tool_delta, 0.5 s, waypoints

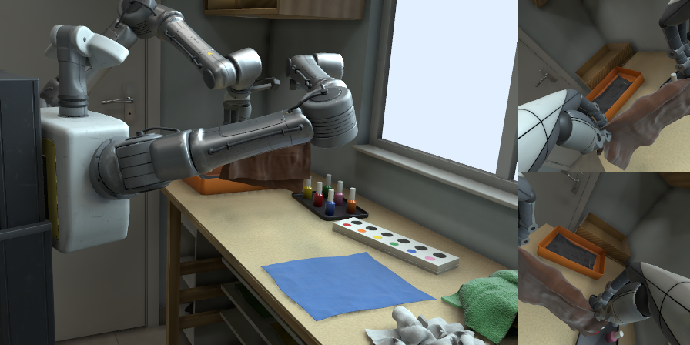R 143 293 1537, 0 100 0, -18 0 98, 0, tips 18 49 135, 26 58 136, 7 57 136, -11 51 132. L -39 294 1492, 0 100 0, 19 0 -98, 0, tips 20 -56 132, 24 -72 134, 6 -63 136, -11 -64 132. Base. Camera 517, 1 25 97, 100 -5 0

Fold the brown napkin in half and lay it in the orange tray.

R500496500499500500501t503521491i497487495m499494497r500500500 L500503500501500500500t501488495i500503499m500509497 B530515558
